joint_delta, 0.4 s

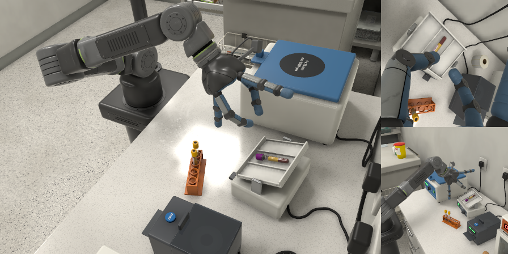R joints -85 -66 -62 103 102 -70 -62, 530 -231 1117, 68 -10 -72, -14 -99 0, 25, tips 0 -21 146, 115 0 129, 0 20 146, -115 0 129. Camera 723 -769 1628, -40 61 -69, 87 48 -9

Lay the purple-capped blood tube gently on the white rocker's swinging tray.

R503499505503499498500499t500500500i500500500m500500500r500500500
